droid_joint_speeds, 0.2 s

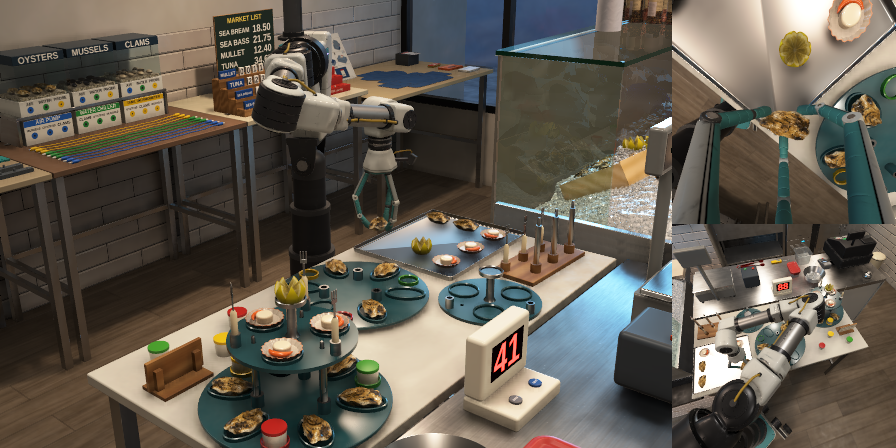R joints 93 83 -111 138 -104 77 -20, 264 -277 83, 0 1 -100, -24 -97 -1, 46, tips 0 -29 199, 26 14 200, -26 14 200. Torso joints 478. Base. Camera 602 -2171 820, -22 91 -36, 97 22 -2

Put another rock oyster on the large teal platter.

[-0.06, 1.09, 0.09, -0.03, -0.02, 0.03, 0.46, 0.82, 0.000, 0.000, 0.000, 0.000, 0.000, 0.000, 0.000, 0.000, 0.000, 0.002, 0.000, 0.000, 0.00]
